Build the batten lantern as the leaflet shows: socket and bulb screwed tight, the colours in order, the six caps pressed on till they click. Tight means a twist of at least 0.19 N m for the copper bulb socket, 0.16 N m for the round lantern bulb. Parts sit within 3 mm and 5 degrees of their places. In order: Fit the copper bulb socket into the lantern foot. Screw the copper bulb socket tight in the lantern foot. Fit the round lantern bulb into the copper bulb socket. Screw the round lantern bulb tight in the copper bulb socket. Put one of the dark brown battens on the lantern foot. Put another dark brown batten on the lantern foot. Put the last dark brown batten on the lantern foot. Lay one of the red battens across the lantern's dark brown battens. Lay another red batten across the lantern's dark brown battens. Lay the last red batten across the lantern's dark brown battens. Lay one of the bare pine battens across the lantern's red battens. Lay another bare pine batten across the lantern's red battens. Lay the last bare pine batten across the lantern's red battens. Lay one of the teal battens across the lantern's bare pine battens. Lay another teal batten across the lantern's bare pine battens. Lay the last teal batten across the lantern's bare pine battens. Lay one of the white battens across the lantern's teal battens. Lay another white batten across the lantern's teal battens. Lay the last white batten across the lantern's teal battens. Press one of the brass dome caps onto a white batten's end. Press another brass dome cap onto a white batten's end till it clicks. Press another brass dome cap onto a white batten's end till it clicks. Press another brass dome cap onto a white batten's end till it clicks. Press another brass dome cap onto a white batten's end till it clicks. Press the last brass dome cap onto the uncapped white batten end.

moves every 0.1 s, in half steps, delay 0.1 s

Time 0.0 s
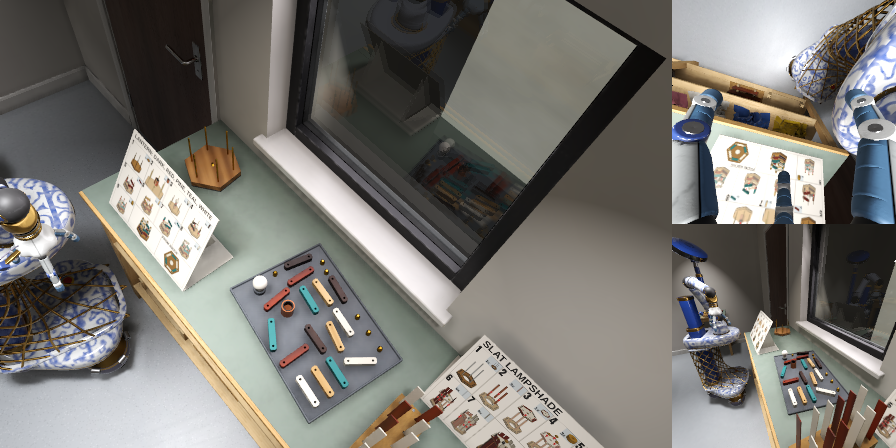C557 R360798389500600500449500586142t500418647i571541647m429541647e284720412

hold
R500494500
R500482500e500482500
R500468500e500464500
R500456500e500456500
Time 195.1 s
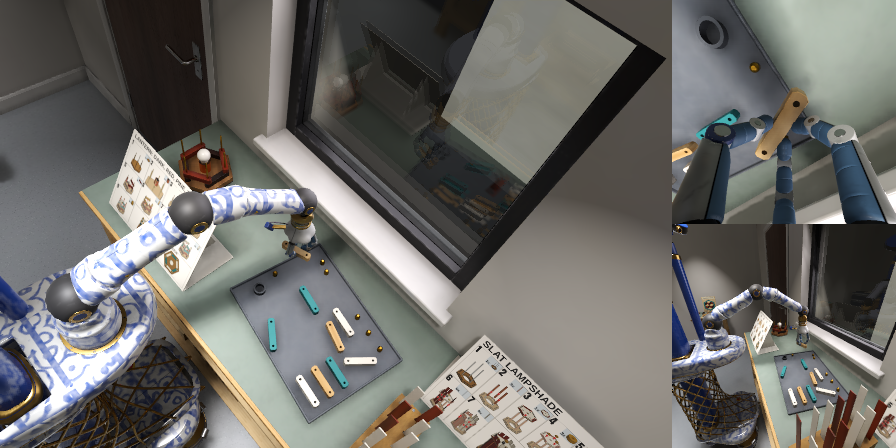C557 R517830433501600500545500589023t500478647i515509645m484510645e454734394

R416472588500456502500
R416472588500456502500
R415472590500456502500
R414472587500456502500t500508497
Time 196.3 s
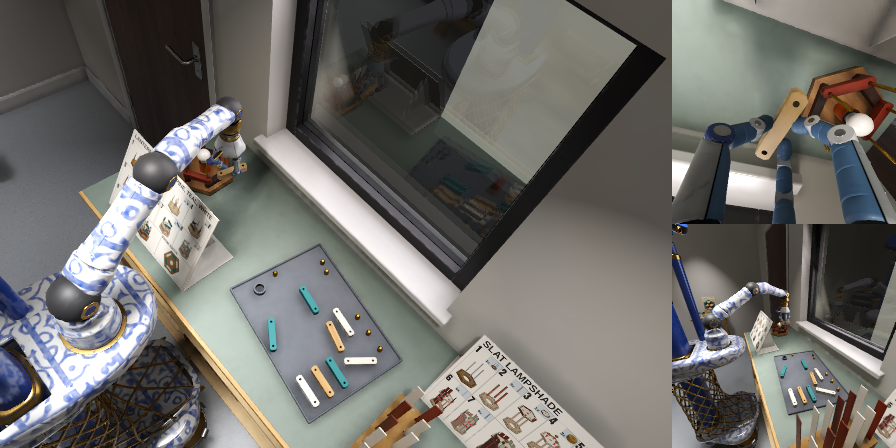C557 R461812492500600499447501585023t500478647i515509645m484510645e430732418

R430494573502464500500
R455508548500476500500
R475518525500488500500
R492514508
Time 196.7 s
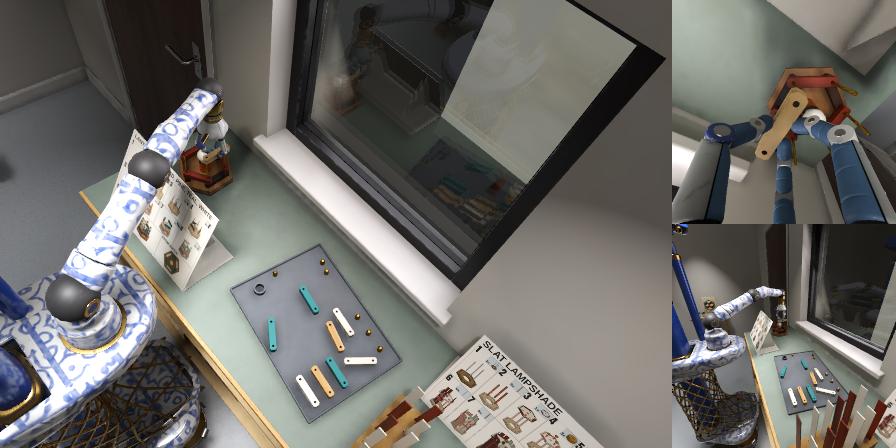C557 R448812506500600499429501571023t500478647i515509645m484510645e423744428

hold
R502500500502500500500
hold
hold
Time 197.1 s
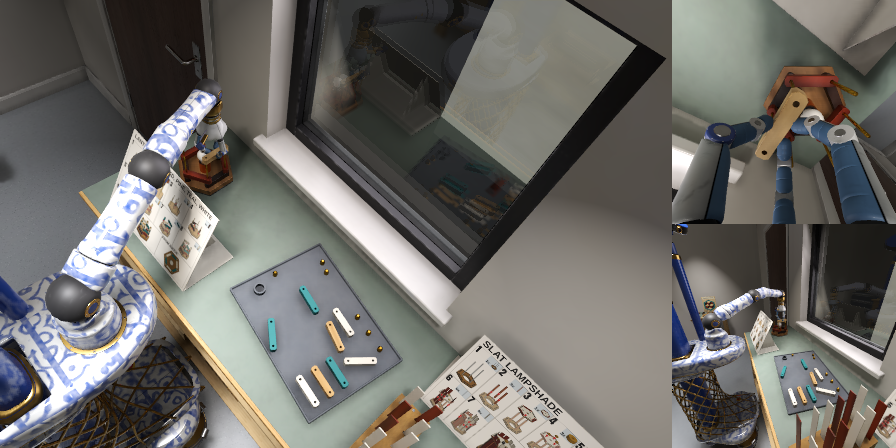C557 R447814506500600500429500570023t500478647i515509645m484510645e422745429

R499502496
R500508494500502500500
R501510496
R500510500
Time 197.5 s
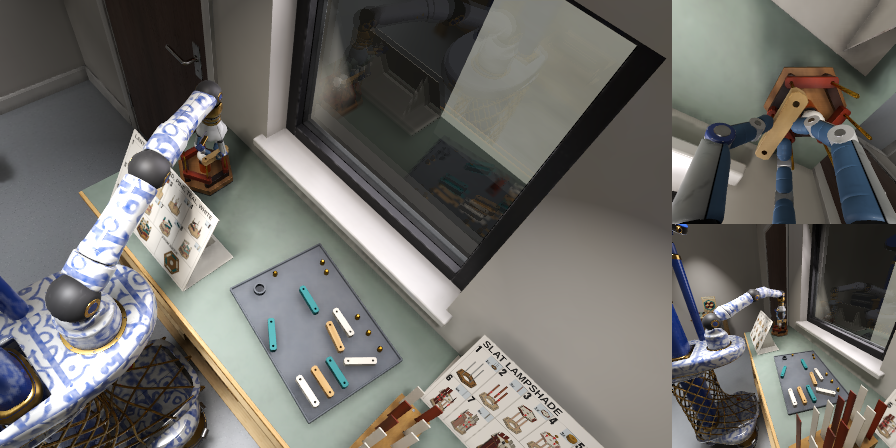C557 R447815506500600500429500571023t500478647i515509645m484510645e423744428

R500512500
R500512500
R502506500
hold
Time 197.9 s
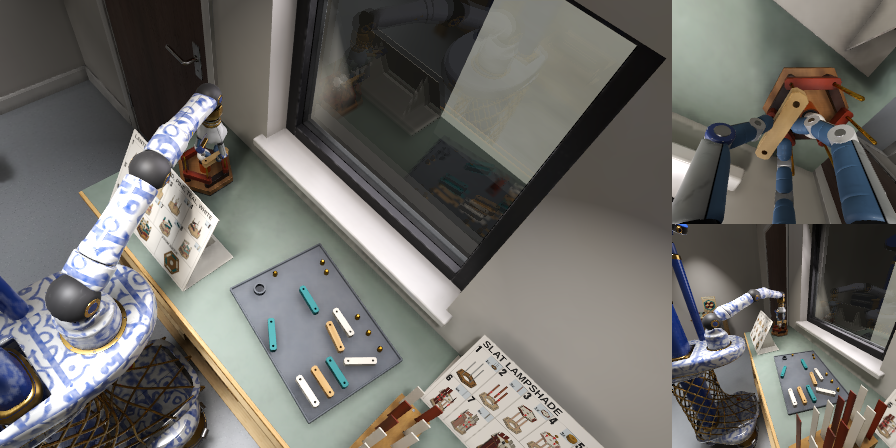C557 R447817506500600500429500571023t500478647i515509645m484510645e423745429

R500500498
hold
hold
R500520500
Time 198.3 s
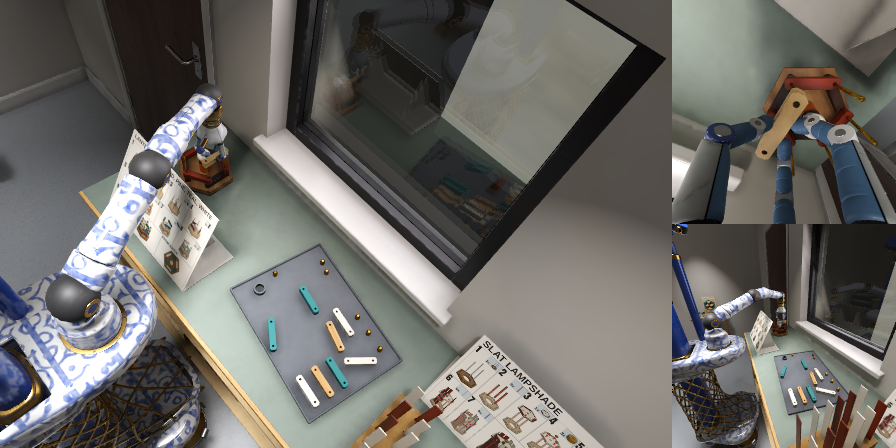C557 R447817506500600500429500571023t500478647i515509645m484510645e423745429

R502542500
R502560500
R502568499500500498500
R502558499
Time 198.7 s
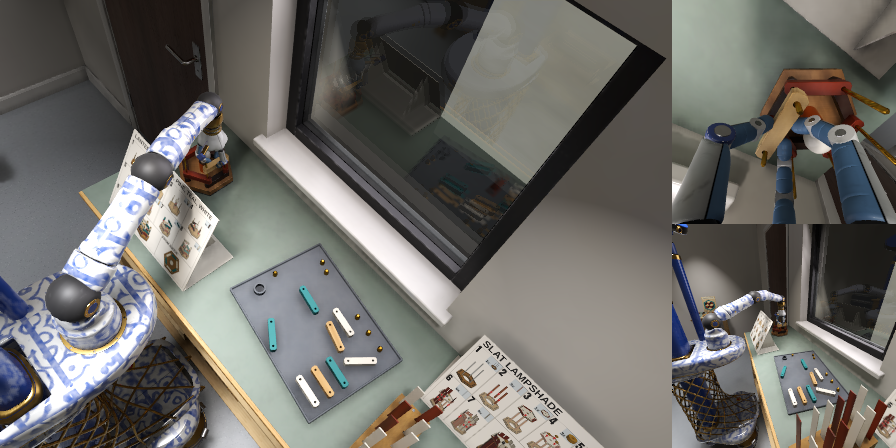C557 R447827506500600500429500571023t500478647i515510645m484510645e423748430

R502538500
R502518500
hold
hold
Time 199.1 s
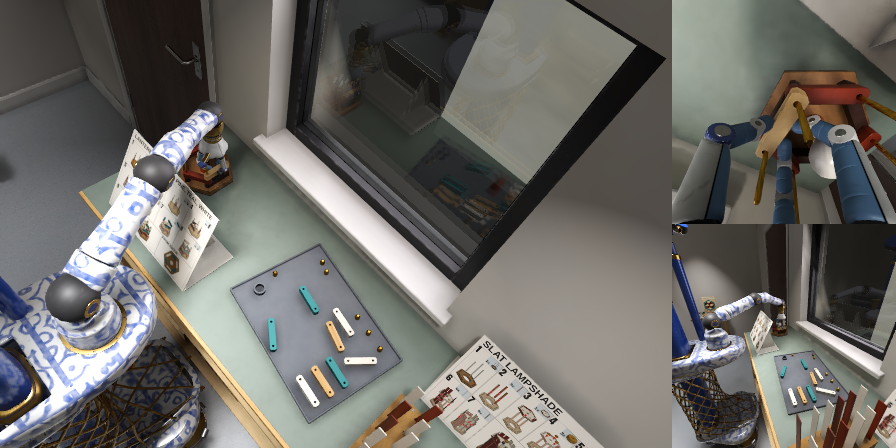C557 R447834506500600500429500571023t500478647i515510645m484510645e424751430

Rt500506498i500496500m499497500
Rt500502499i500499500m500499500
Rt500499500i501500500m499500500
Rt500498500i501500500m499500500
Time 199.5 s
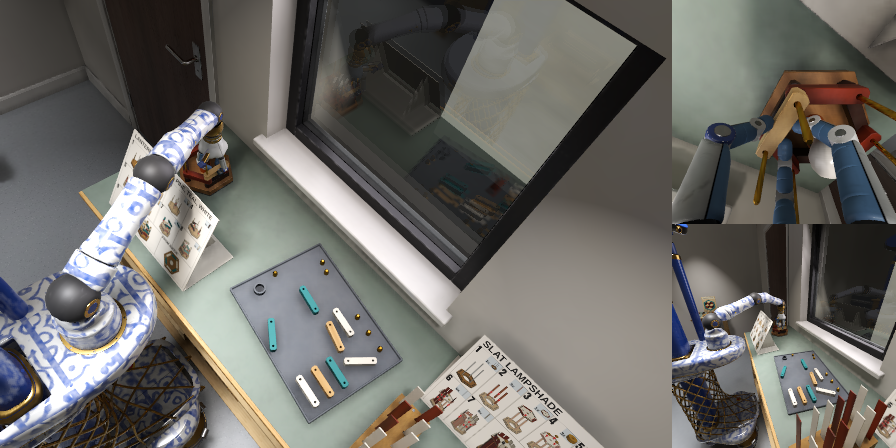C557 R447834506500600500429500571024t500478647i515511646m484511645e424751430

Rt500498500i502500500m497500500
Rt500497500i503501500m497501500
R500500498t500495500i507503500m493502500
Rt500494500i510504500m490504501
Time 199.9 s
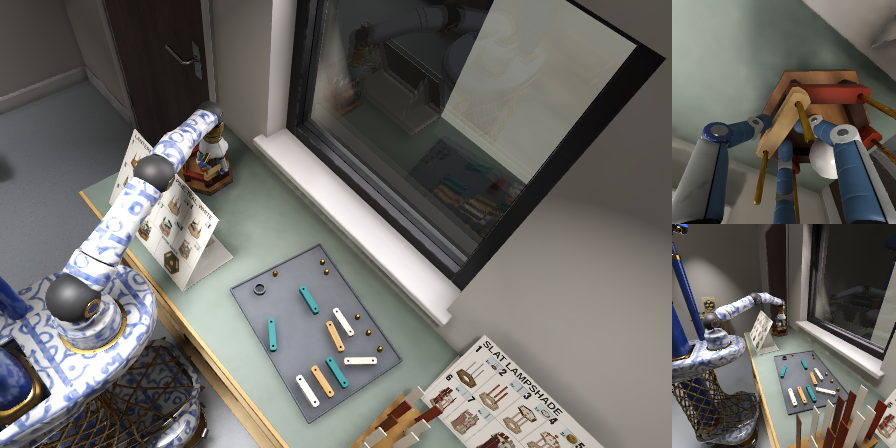C557 R447835506500600500429500571029t500475647i517512646m482512645e424751430

Ri510503501m490504501
Rt500498500i505502501m495502501
R500496500i501500501m499500501
R500478500m501499500
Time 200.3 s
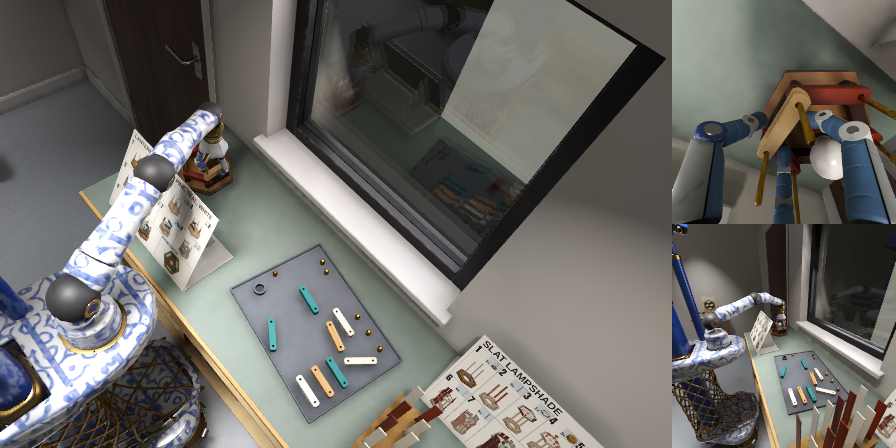C557 R447835506500600500429500571046t500470647i527515647m473516646e424751430

R500454500
R499424498
R504408493500502500500
R526422470500510500500
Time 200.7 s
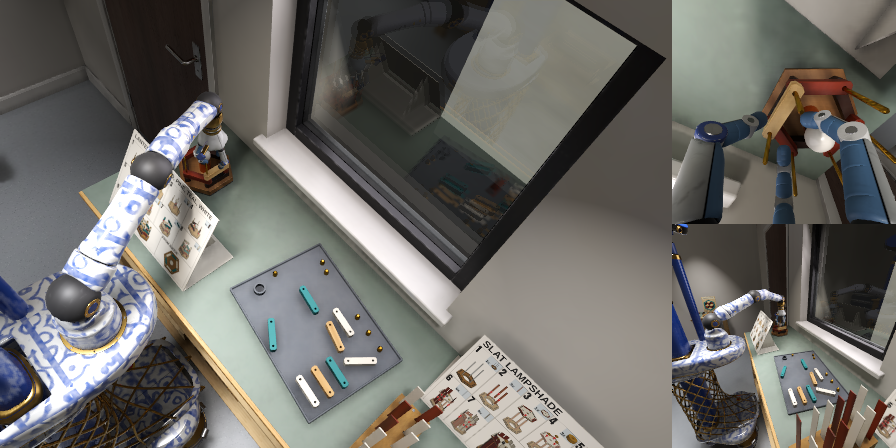C557 R447822505501600500429500571044t500470647i526515647m474515646e423746429

R550452441500520502500
R566484418500526502500
R575506410498530500500
R576514406498532500500
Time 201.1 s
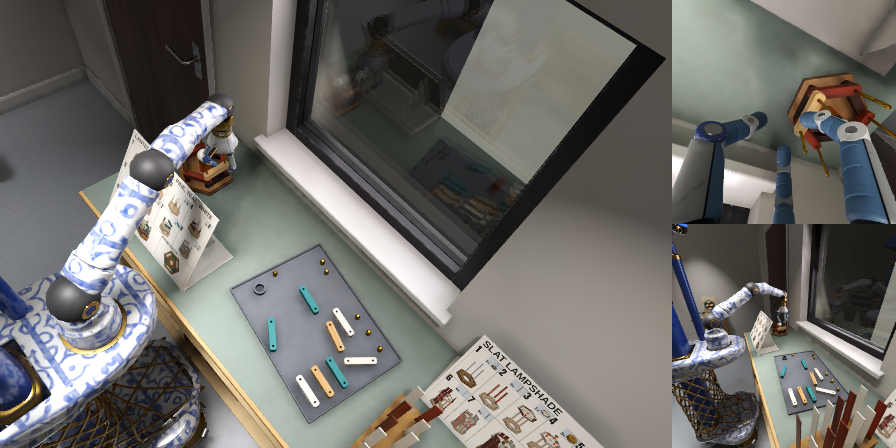C557 R459814491500600501441500581044t500470647i526515647m474515646e428733420

R576516404500532502500
R575516401500530502500
R573516401498530500500
R570516402498532500500
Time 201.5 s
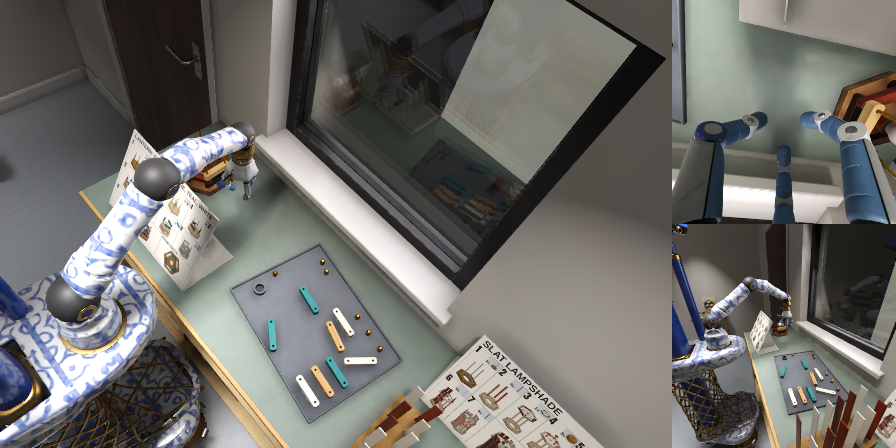C557 R475818470500600501463499593044t500470647i526515647m474515646e434724407

R569516400500532500500
R569516398500530500500
R567516398498530500500
R563516398498532501500
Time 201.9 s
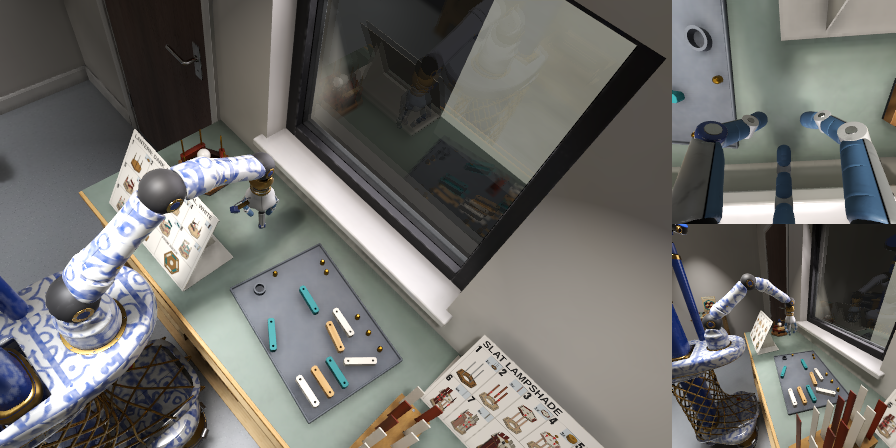C557 R491821447500600501486499599044t500470647i526515647m474515646e439720397

R564516397500532500500
R564516395500530500500
R562516394498530500500
R560516394498532500500
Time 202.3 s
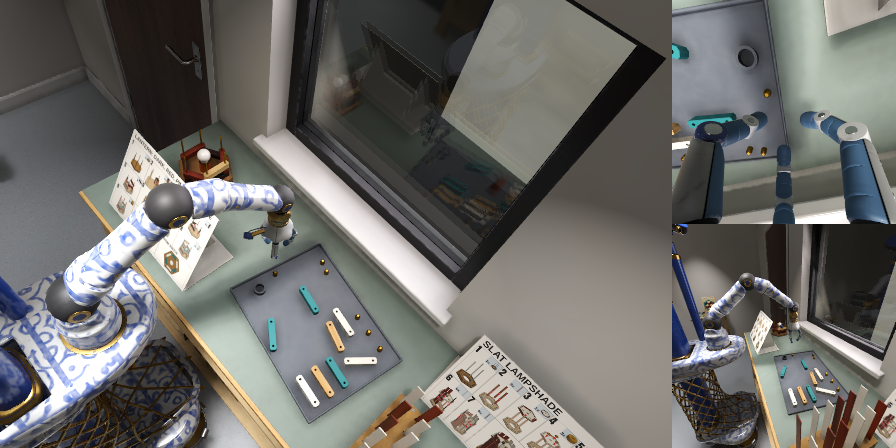C557 R504825424500600500510500600044t500470647i526515647m474515646e445719388

R556516393500532500500
R556516393500530500500
R556516393500530500500
R552518392500532500500
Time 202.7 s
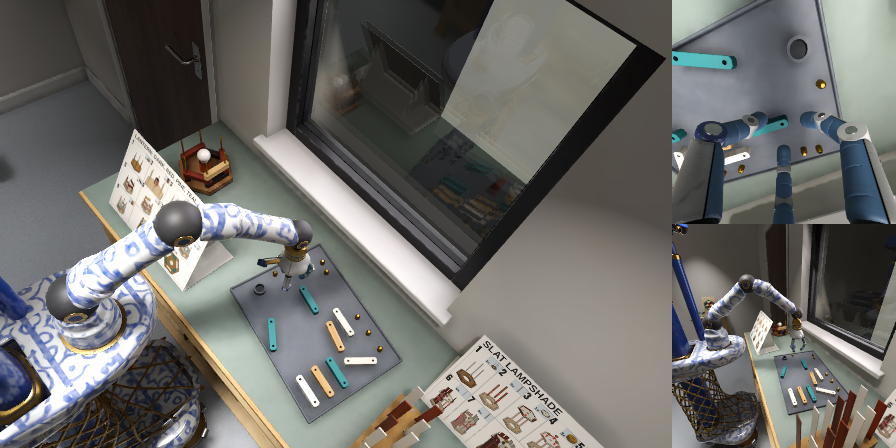C557 R517829400500600500533500594044t500470647i526515647m474515646e451722379

R551516389499532498500
R549516389499530498500
R549516389500530500500
R548516386500532500500
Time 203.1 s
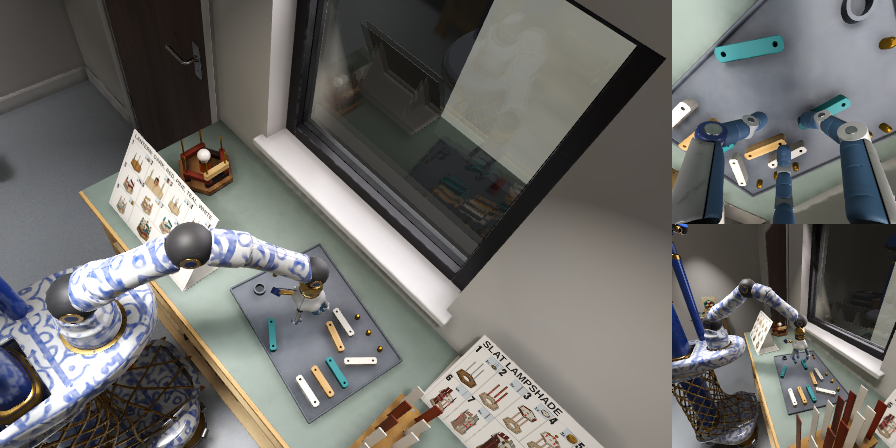C557 R528833376500600500555500584044t500470647i526515647m474515646e458726369

R545516388500532500500
R543516387499530498500
R541518389499530498500
R537522396500528500500
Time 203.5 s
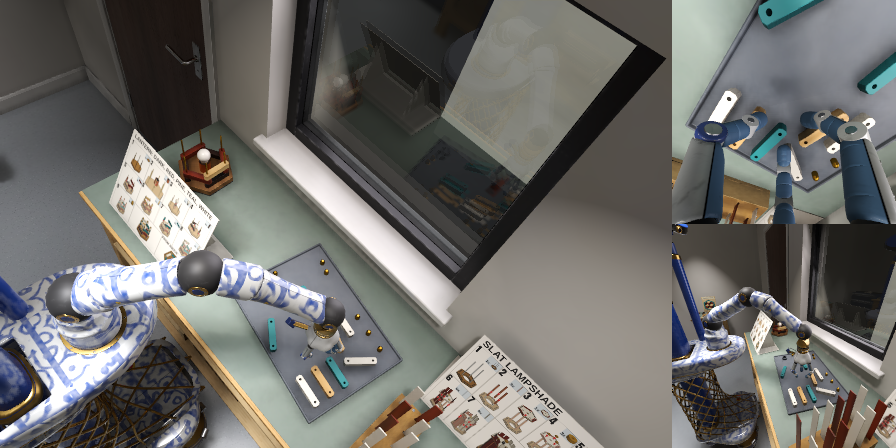C557 R538836351500600500573500568044t500470647i526515647m474515646e464736358

R531528413500524498500
R520532447499514498500
R507530479
R503518497
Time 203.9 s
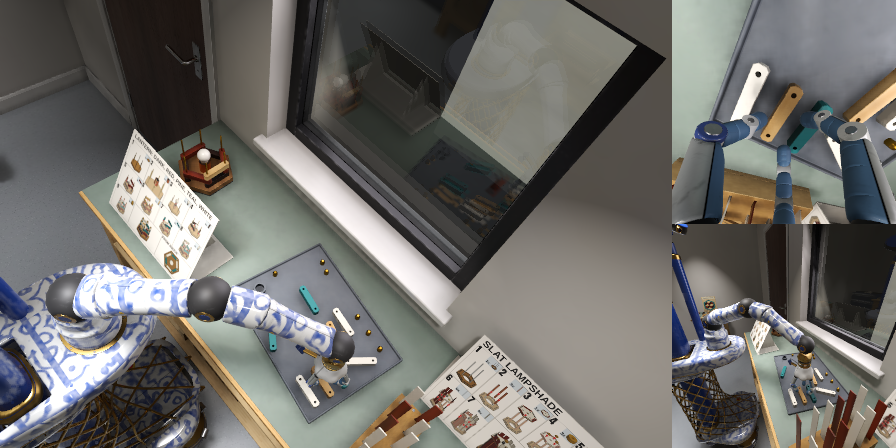C557 R543843335500600500582500557044t500470647i526515647m474515646e469747349

hold
hold
hold
hold
R500514502t500506500i494497500m504498501
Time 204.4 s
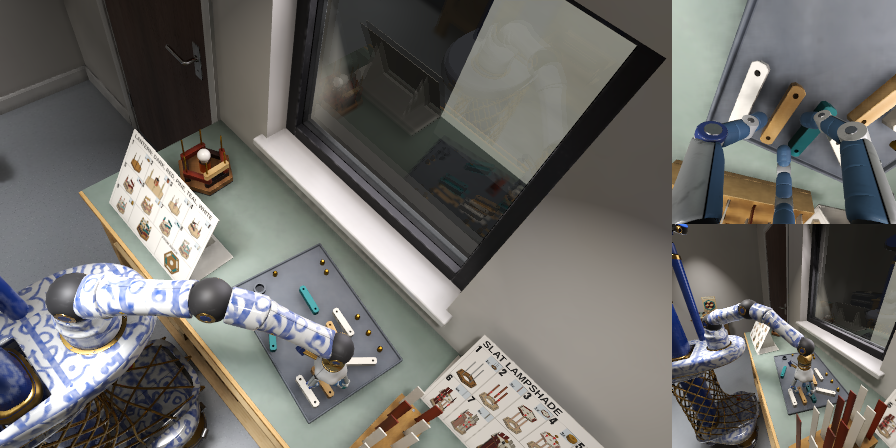C557 R543844335500600500582500557044t500470647i526515647m474515646e470749349

R500528502t500511500i491495500m509495501
R500532500t500504499i496498499m504498499
R500530500t500507498i491495497m509495497
R500520500t500503500i497498500m504498500
